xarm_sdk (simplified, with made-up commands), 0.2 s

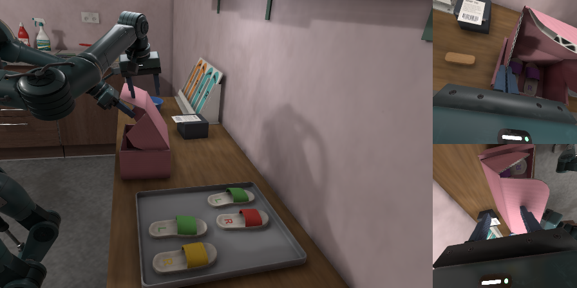R 545 -36 269, 14 32 -94, -99 3 -14, 63. L 500 102 151, 75 -1 -67, 1 -100 3, 2. Base. Camera 504 -953 517, 27 87 -41, 96 -26 8
right.set_servo_cartesian([544.8, -36.2, 269.0, -171.6, 18.7, -88.9])
right.set_gripper_position(489)
left.set_servo_cartesian([500.1, 101.9, 150.9, 177.3, -48.2, 2.8])
left.set_gripper_position(14)
base.move(0.0, 0.0, 0.0)

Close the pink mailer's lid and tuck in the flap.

right.set_servo_cartesian([540.3, -36.9, 247.0, -171.6, 18.4, -88.9])
left.set_servo_cartesian([500.7, 102.3, 152.3, 177.2, -48.2, 3.2])
left.set_gripper_position(2)
base.move(0.1, 0.0, 0.0)
